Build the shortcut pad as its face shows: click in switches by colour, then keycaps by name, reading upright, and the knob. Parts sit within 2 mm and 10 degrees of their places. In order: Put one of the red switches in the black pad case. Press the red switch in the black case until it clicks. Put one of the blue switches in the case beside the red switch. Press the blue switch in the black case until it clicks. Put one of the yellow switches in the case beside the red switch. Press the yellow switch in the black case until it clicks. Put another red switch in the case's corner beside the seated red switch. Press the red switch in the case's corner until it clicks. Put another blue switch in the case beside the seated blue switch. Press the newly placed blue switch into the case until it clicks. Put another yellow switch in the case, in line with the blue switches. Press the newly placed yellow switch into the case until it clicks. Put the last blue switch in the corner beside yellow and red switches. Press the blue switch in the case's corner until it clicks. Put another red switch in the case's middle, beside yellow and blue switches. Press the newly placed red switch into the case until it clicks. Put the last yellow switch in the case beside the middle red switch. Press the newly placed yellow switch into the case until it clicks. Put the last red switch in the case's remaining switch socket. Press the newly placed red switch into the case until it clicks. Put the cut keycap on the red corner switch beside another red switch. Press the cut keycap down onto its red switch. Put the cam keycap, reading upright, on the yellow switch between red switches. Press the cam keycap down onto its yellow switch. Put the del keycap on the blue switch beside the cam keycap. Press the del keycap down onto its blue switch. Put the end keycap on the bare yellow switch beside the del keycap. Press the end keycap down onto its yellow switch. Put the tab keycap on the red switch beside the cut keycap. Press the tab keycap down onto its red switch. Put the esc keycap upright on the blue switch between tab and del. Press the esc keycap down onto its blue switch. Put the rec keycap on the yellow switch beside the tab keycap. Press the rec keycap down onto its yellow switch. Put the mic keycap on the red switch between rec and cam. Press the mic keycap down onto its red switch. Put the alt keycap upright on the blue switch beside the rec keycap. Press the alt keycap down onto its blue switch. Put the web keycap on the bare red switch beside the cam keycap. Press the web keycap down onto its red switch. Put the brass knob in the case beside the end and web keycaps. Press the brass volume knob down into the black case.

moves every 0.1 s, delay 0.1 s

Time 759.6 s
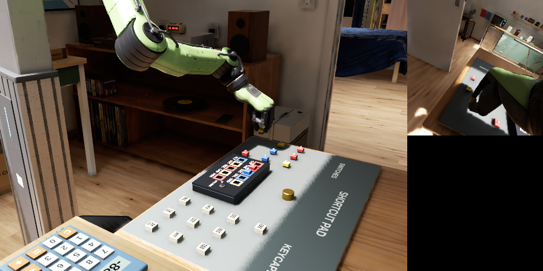C522 R543593500513598512583496444004t515533624i516559626m506544568r490540560e467527456

R476500454499500499500
R476501453499500501500t501507499m500500498r500501499
R476501453498501503500
R476501454498501504500
R478504459499501505500
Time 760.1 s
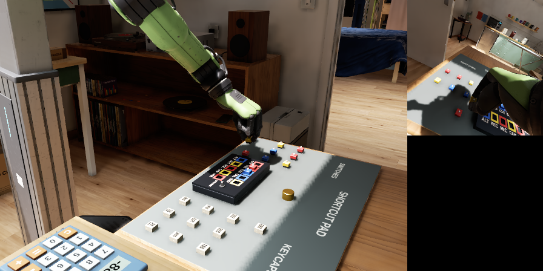C522 R531591475514598510582494444004t515533624i516559626m507544565r490542558e470500437

R481508465500501506500
R487513476502501505500
R493516486504500504500
R496511494
hold
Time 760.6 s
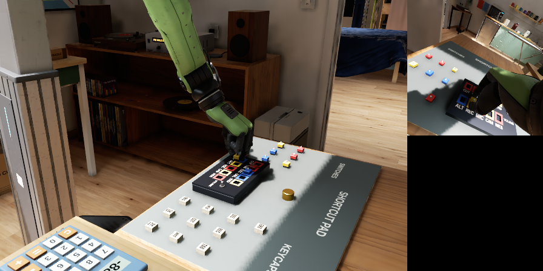C522 R523597460505599513582503443004t515533625i516559626m507544564r490542558e474488434

R500500501500500500500
hold
hold
R500500499501502499500
R500501499501503499500
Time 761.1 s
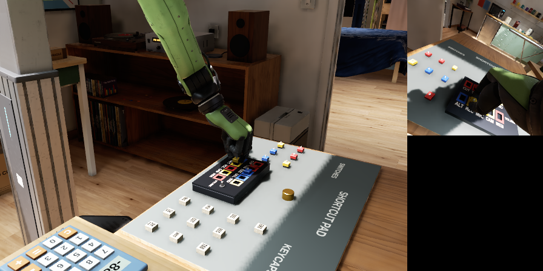C522 R522598459505599514582504443004t515533625i516559626m507544564r490542558e473489434

R500503499
R500504500
hold
hold
hold
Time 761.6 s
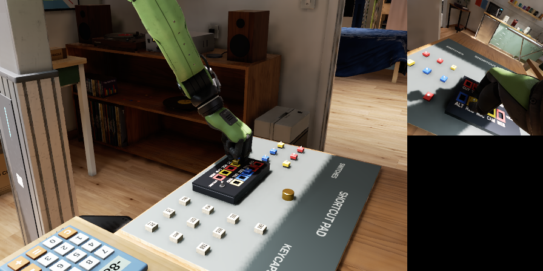C522 R522599459506599514581503441004t515533625i516559626m507544564r490542558e470492433

Rt501503499i500496499
Rt500501500i500500501
Rt500499500i500502500
Rt500497500i500503500
Rt500496500i500504499
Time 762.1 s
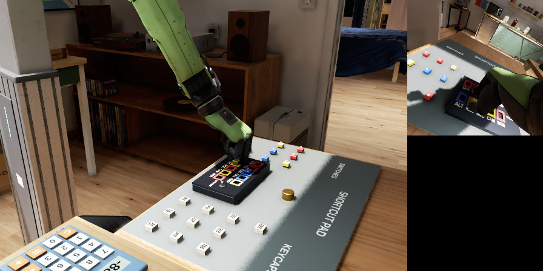C522 R523599459506599514581503441006t515532625i516560626m507544564r490542558e471492434

Rt500495500i499506500m500500502r500499502
R499500500t500498500i499505500m500500504r500499505
Rr500499506
Rm500498505r500499505
Rm500498504r500499503
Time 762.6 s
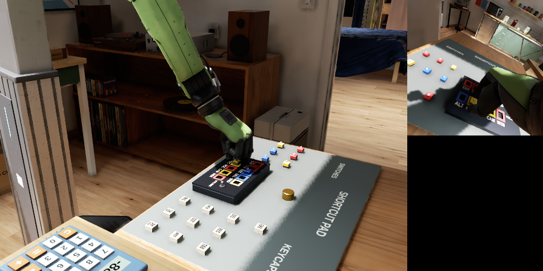C522 R522599459506599514581503441013t515527625i515566626m507544567r490541562e470492433

R500497500m500499504r500500502
R500492499r500500501
R497489502500501500500i500499500
R493489506499501501500m500501501
R491493507m500501501
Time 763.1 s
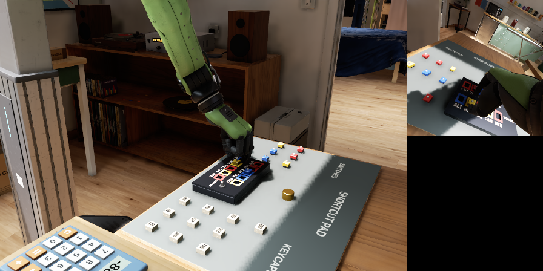C522 R522596459506599514580504440012t515527625i515567626m507542572r490540566e475487434

R491498506
R493503504m499501501
R497507501
R498509498
R498511497501500501500
